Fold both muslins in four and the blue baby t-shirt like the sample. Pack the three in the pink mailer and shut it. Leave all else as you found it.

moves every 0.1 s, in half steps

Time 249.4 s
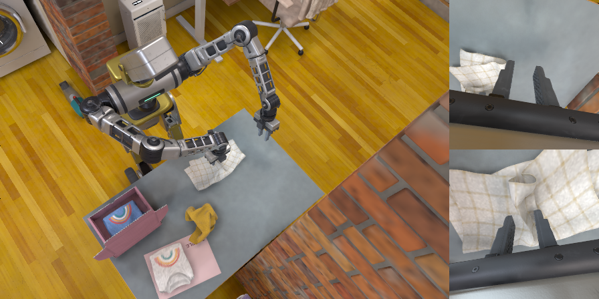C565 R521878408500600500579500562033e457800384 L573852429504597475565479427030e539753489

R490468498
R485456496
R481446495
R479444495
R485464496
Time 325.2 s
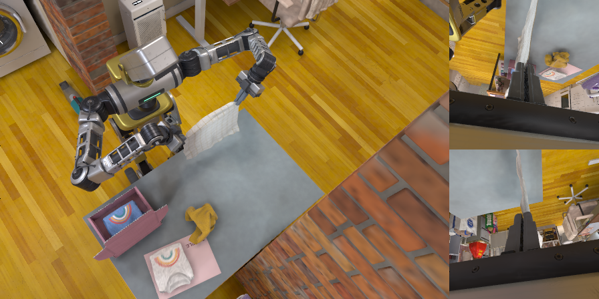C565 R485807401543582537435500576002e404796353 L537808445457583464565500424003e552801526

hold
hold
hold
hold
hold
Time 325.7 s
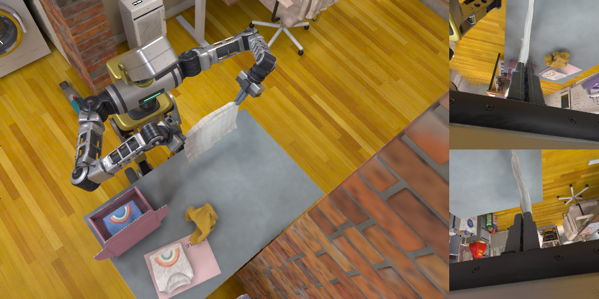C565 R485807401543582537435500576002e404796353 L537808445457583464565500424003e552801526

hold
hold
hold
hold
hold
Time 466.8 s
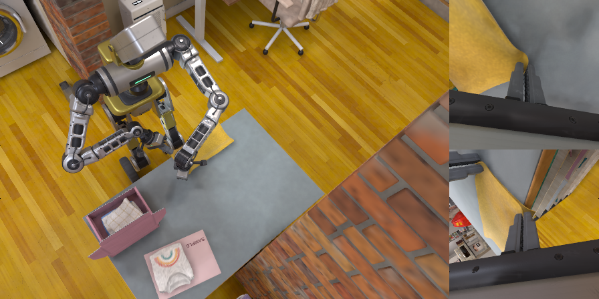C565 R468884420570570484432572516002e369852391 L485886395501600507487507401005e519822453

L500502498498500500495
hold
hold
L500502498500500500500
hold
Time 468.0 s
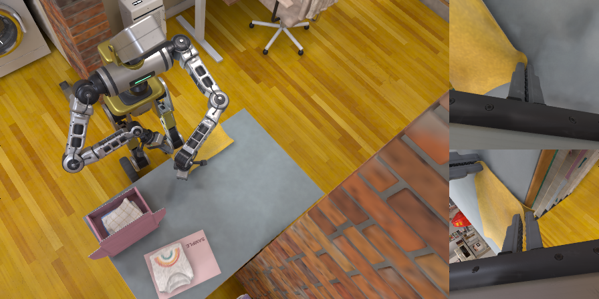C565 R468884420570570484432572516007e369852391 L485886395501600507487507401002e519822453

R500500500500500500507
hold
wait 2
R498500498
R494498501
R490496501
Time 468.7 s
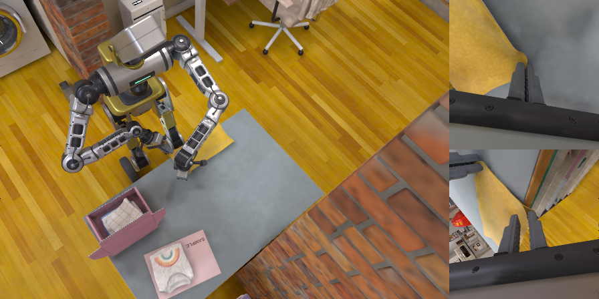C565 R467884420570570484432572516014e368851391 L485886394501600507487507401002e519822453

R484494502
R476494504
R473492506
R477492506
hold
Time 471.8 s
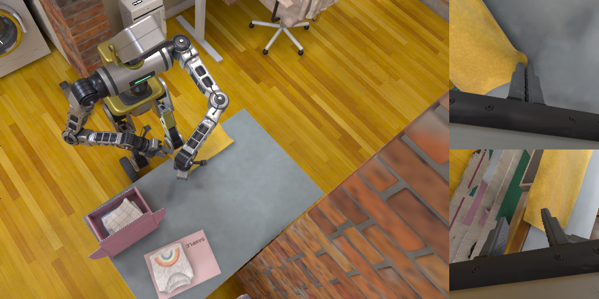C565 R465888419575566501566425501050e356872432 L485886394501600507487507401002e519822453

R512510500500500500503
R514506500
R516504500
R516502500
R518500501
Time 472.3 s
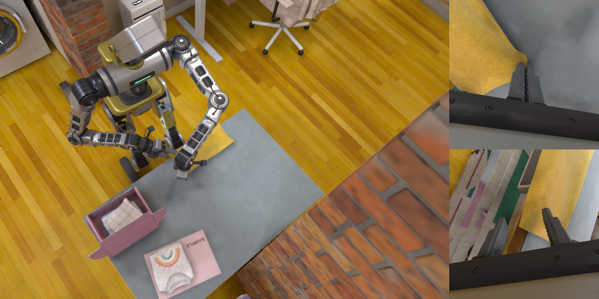C565 R469889419575566502566425501053e360874433 L485886394501600507487507401002e519822453

R520500501
R520500501
R512500500
hold
hold
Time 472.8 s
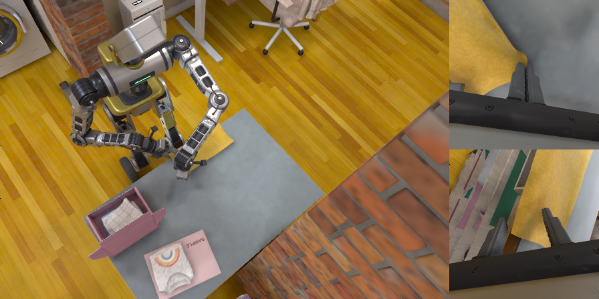C565 R473889419575566501566425501053e364875432 L485886394501600507487507401002e519822453

R498498498500500500490
R496496499500500500482
R494496499
R494494499498500500491
R494496499
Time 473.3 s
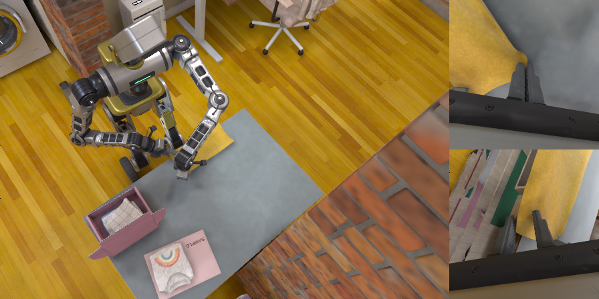C565 R471888419575566501566425501026e363875432 L485886394501600507487507401002e519822453

R494494499500500500492
R494496499
R496496499500500500492
R496498501500500500494
R498496498500500500497
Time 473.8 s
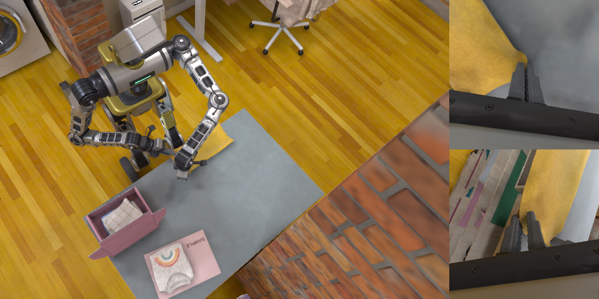C565 R470887419575566501566425501010e362874432 L485886394501600507487507401002e519822453

R496496499
hold
R496500501500500500495
R496500501
hold
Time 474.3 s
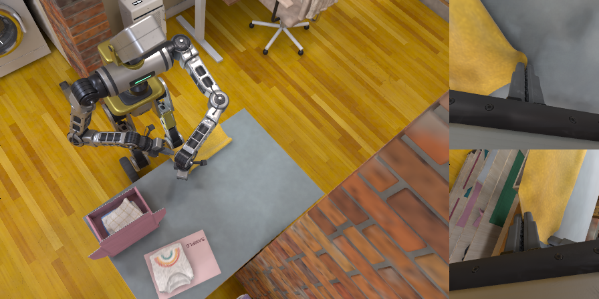C565 R469885419576565501565424501003e361874432 L485886394501600507487507401002e519822453

hold
R496506501501500504500
hold
hold
R502498500493498505500 L506490499501500504500
R506490501485496508500 L510478501501500508500
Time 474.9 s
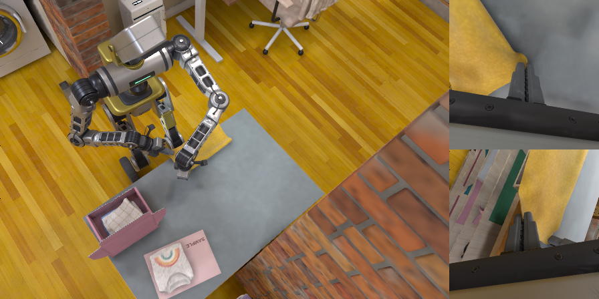C565 R470885419574567499567426505003e362874432 L486885394499600508487507401002e519821454

R512482500481496509500 L512472502501500508500
R514478502481494509500 L515470504501500508500
R516478500477490511500 L517470506503500510500
R518476499476486514500 L521472505505500509500
R522474499476484516500 L527474504507500507500
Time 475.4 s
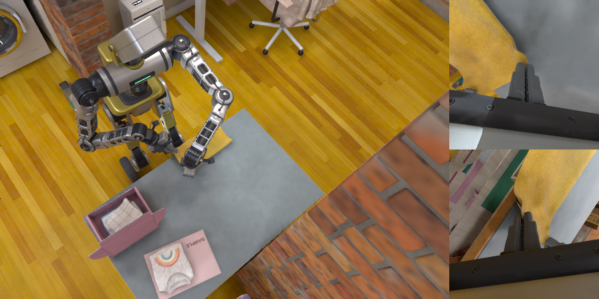C565 R474878419568573491573436525003e373876426 L491877396491599511486509401002e523819456

R524474500476486516500 L529474504507500507500
R524474500474486516500 L531472504507502509500
R524472500474484516500e567484462 L533472505507502509500
R524470498476484516500e567480462 L533470507507500507500
R522468499476486516500e568478468 L532470509507500507500
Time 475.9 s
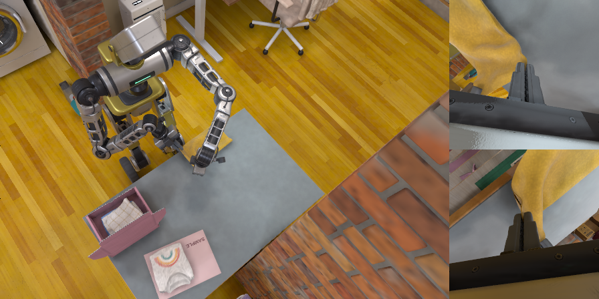C565 R481871419558579482576456549003e392873416 L499869397483597517485515402002e526816458

R519464503476486516500 L528468510507502509500
R517462504476484516500 L526464512505502509500
R515458504480480515500 L525460517503500510500
R513456504484476515500 L525456519501500510500
R511450504484474513500e552456466 L525450521499500510500
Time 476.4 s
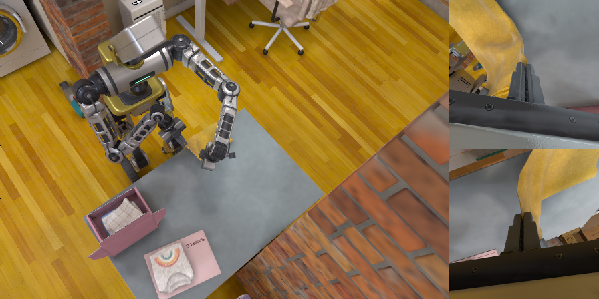C565 R485859420551583476569478569003e409865409 L507858401475595520483516403002e529812461

R511444504484474513500e549426432 L523444521499502510500
R511442504486476512500e544398413 L523440521499502510500e519472519
R507440503486476514500e539390421 L519440517501500510500e517462518
R504438501486474514500e534394442 L514438514501500510500e512458514
R504436499486474512500e526402458 L508438511499500510500e506456513
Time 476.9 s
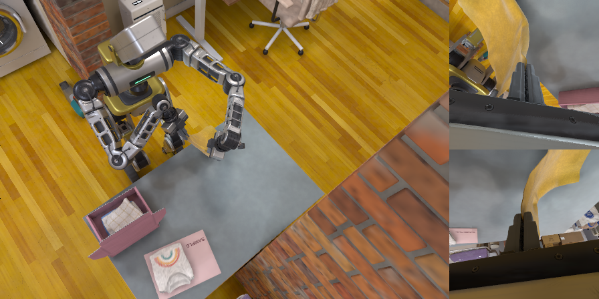C565 R487843420546585475552497585003e421840391 L512842406466592520481514403002e534804466

R501434496491474507500e510410460 L503434508497498507500e508456515
R497430494498474502500e492416461 L499430506493496505500e507462517
R492426489500474500500e478418461 L495426507493494505500e507468517
R490422485500474500500e468416462 L495424507493494505500e505462518
R487424482500474500500e457418466 L495424507493494505500e501452520
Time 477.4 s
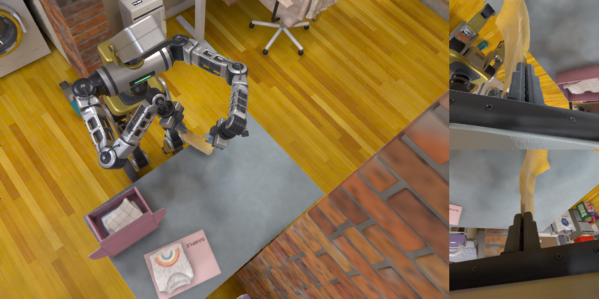C565 R485823418549585484530500595003e418816381 L511822408460591512485507401002e536793470

R485428478500472500500e451424471 L493428507491494505500e503460520
R482436476502474500500e444434478 L493436507491494505500e505476518
R482444476502474500500e444446480 L493446507493494505500e502478516
R480454473500472498500e451470485 L491456505496484503500e502480516
R479460469500468498500e460492490 L486462500498474500500
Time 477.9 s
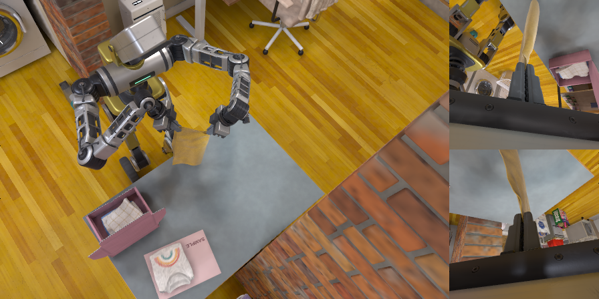C565 R480807411553585497504500600003e404800375 L509807410457590502496500400002e537784475

R476466463500468500500 L479464495500468500500
R473470457500468502500 L472466490500468500500
R469470454500470500500 L465470485500468500500
R469472452500470500500 L461472482500468500500
R468476450498468500500e471498496 L457476480500470500500
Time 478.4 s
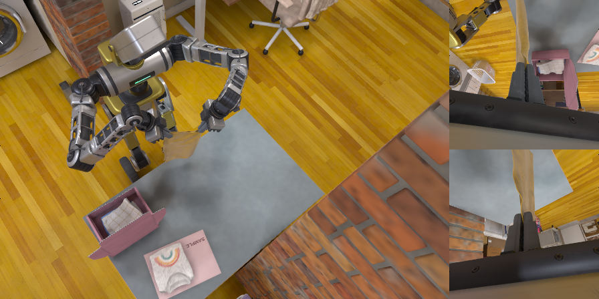C565 R472799399551585514475500597003e395801373 L500798406458590489525500403002e536779476

R468480448498468500500e459490496 L456480478500470502500
R468484448500468500500e463488497 L456484478498468502500
R469488452500468500500e469492498 L457488480498468500500
R471494454495470497500e474490500 L459492480495470497500
R471496454491472495500e474494500 L458494478493470495500
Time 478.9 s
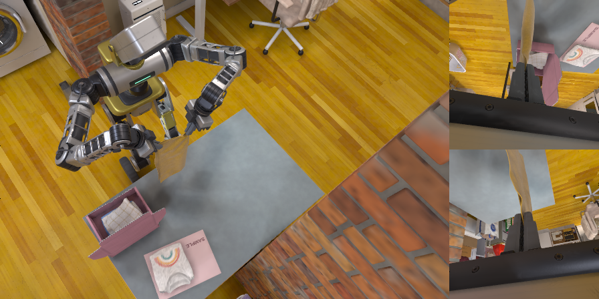C565 R464796385546585526448502585003e386798372 L488795400464590476552498415002e533774475

R471496454491472493500e472496500 L456494478493472493500
R471496456493472493500e472490502 L454496476493472493500e480478487
R469498454493472493500e476488502 L454498475493472493500
R471496452491472493500e480488503 L452496475493472493500
R471496454491472491500e486488502 L451496473491472491500
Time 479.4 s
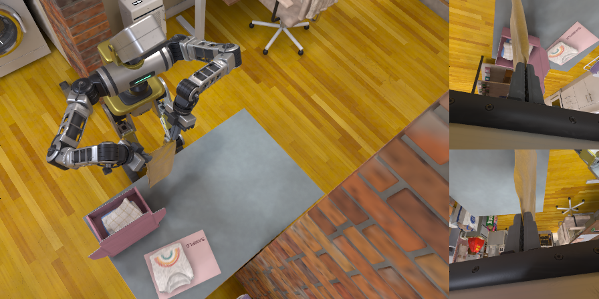C565 R455795373544584532428512568003e380796373 L475794394479590462572488432002e526767472

R469498454491472491500e488490502 L449498471491472491500
R471498454491470493500e492484503 L447498469493470493500
R473500457491472493500e494482503 L450498473493472495500
R484500474e494492503 L469500484495484497500
R495500491498496498500e498496500
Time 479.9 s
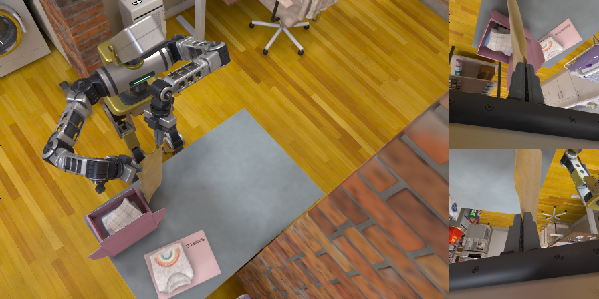C565 R449795363542583536416520551003e377793373 L463794387493588454584480449002e514760466

L502500500
hold
hold
hold
hold
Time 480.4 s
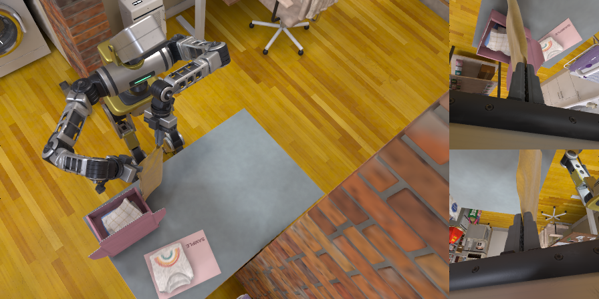C565 R449794363542584536416520551003e377792373 L464793387492588454584480449002e514760466

R500500500500498500500
hold
hold
hold
hold
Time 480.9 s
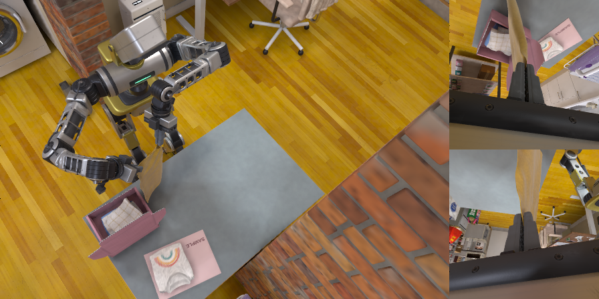C565 R449795363541584536416520550003e377792373 L464793387492588454584480449002e514760466

hold
hold
hold
hold
hold
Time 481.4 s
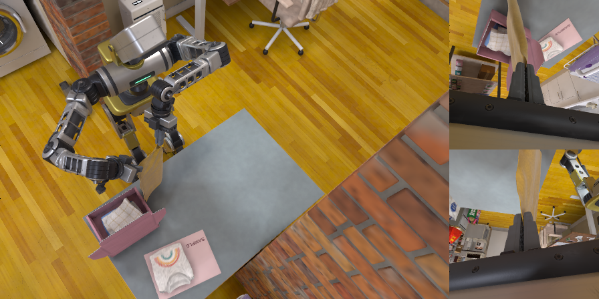C565 R449795363541584536416520550003e377792373 L464793387492588454584480449002e514760466

hold
hold
hold
hold
hold
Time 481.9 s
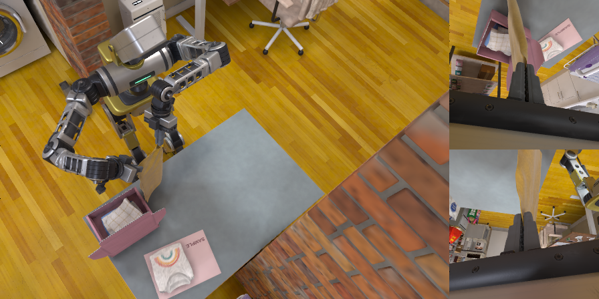C565 R449795363541584536416520550003e377792373 L464793387492588454584480449002e514760466

B501500496
B506500485
B512500469
R497502496 L499502496 B518499453
L497502496 B522499442
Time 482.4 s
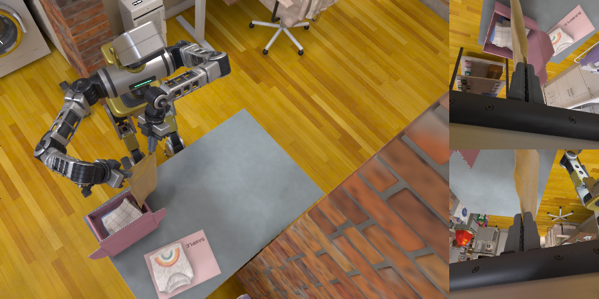C565 R438795356545584531422520559003e370793374 L456793379487588455578481440002e514760455

B525499435
B525498432
B525498434
R498500500500502500500 B523499440
B519499450
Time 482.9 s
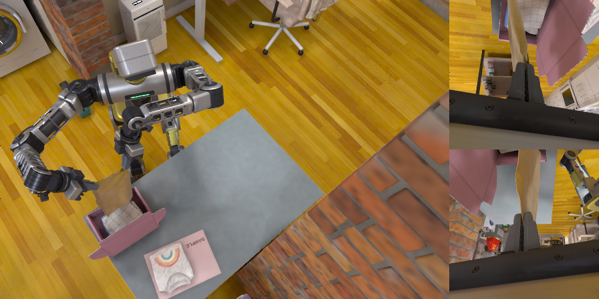C565 R412795344551584519439520577003e350793378 L434794362477588459561481423002e509760421

B513499463
L500498502498500500500 B507500479
R502498502
L504498501
L504500501
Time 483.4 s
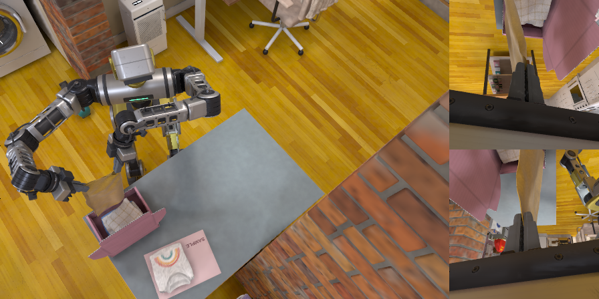C565 R406794343552584516443520580003e344793381 L430793360475588460557480421002e507760412

hold
hold
hold
hold
hold
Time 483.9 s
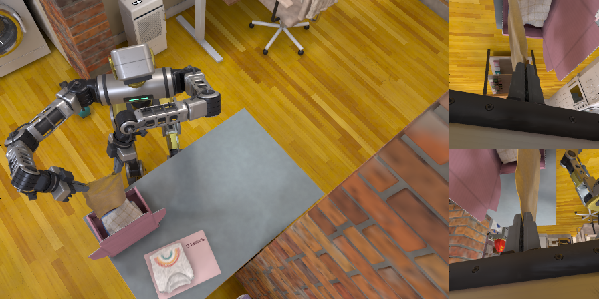C565 R406794343552584516443520580003e344793381 L430793360475588460557480421002e507760413

hold
hold
hold
hold
hold
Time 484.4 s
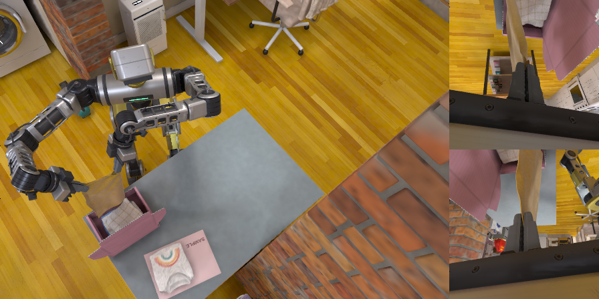C565 R406795343552584516443520580003e344793381 L430794360475588460557480420002e507760412

hold
hold
hold
hold
hold
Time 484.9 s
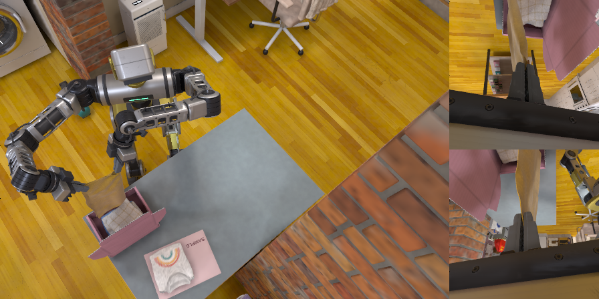C565 R406794343552584516443520580003e344793381 L429794360475588460557480420002e507760412

hold
hold
hold
hold
hold
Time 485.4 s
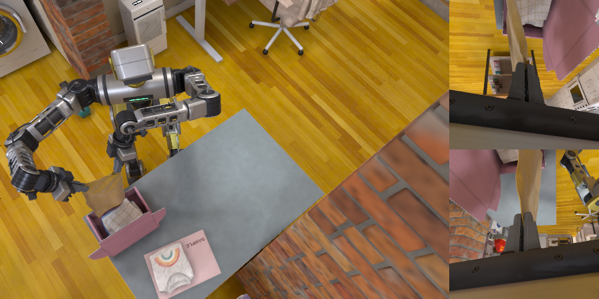C565 R406794343552584516443520580003e344793381 L430794360475588460557480420002e507760412

hold
hold
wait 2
R502506502500504500500 L504504499501504496500
R503512504500508498500 L508508497503508493500
R503514506498510498500 L508512497505508491500
